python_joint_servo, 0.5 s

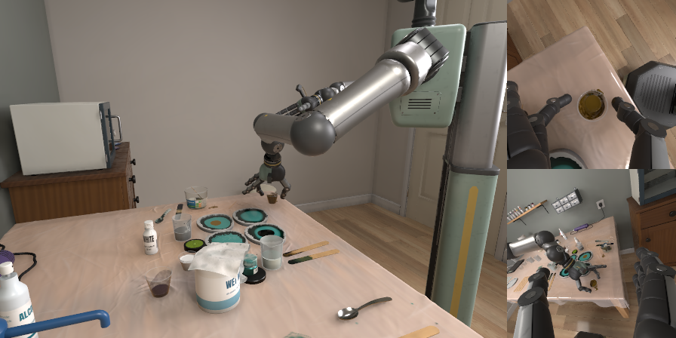R joints 68 73 -80 134 -13 -2 -172, 500 -71 315, 46 83 -31, 77 -54 -33, 126, tips 0 -75 145, 23 74 147, 0 74 147, -23 74 147. L joints 46 46 -62 105 -65 -20 141, 501 117 35, 16 -41 -90, -98 -19 -9, 61, tips 0 41 145, 23 -102 129, 0 -38 147, -23 -101 131. Torso joints 716. Camera 113 1132 398, 40 -88 -24, -91 -41 -1
right.servo_j([1.181, 1.279, -1.401, 2.335, -0.235, -0.040, -3.007])
right.gripper.move(0.126)
right.move_thumb(0.000, -0.075, 0.145)
right.move_index(0.023, 0.074, 0.147)
right.move_middle(0.000, 0.074, 0.147)
right.move_ring(-0.023, 0.074, 0.147)
left.servo_j([0.810, 0.798, -1.080, 1.840, -1.143, -0.346, 2.468])
left.gripper.move(0.061)
left.move_thumb(0.000, 0.041, 0.145)
left.move_index(0.023, -0.102, 0.129)
left.move_middle(0.000, -0.038, 0.147)
left.move_ring(-0.023, -0.101, 0.131)
torso.move(0.716)

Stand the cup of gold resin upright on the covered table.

left.servo_j([0.854, 0.900, -0.985, 1.990, -1.218, -0.249, 2.572])
left.gripper.move(0.062)
left.move_index(0.023, -0.103, 0.129)
left.move_middle(0.000, -0.039, 0.147)
left.move_ring(-0.023, -0.104, 0.128)
